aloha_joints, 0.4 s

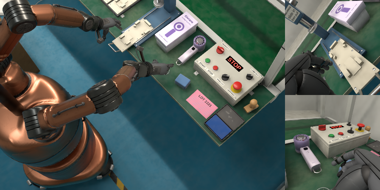R joints 24 43 21 112 36 -42 2, 604 -225 90, 55 37 -74, 56 -83 0, 45, tips 13 0 105, 12 78 106, 5 37 62, -9 34 56. L joints -52 47 -45 113 33 0 -14, 518 45 110, 0 0 -100, -100 0 0, 81, tips 13 10 103, 18 -89 104, 3 -89 105, -11 -90 102. Torso joints 54. Camera 112 -803 1513, 21 34 -92, 77 -64 -6
[-0.911, 0.820, -0.782, 1.977, 0.580, 0.007, -0.238, 1.00, 0.013, 0.010, 0.103, 0.018, -0.089, 0.104, 0.003, -0.089, 0.105, -0.011, -0.090, 0.102, 0.418, 0.743, 0.371, 1.952, 0.623, -0.735, 0.034, 0.56, 0.013, 0.000, 0.105, 0.012, 0.078, 0.106, 0.005, 0.037, 0.062, -0.009, 0.034, 0.056, 0.054]

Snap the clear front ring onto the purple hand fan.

[-0.909, 0.821, -0.780, 1.977, 0.580, 0.005, -0.238, 1.00, 0.013, 0.010, 0.103, 0.018, -0.089, 0.104, 0.003, -0.089, 0.105, -0.011, -0.090, 0.102, 0.422, 0.755, 0.370, 1.952, 0.610, -0.743, 0.043, 0.46, 0.013, 0.009, 0.106, 0.013, 0.069, 0.107, 0.005, 0.037, 0.061, -0.009, 0.034, 0.055, 0.054]
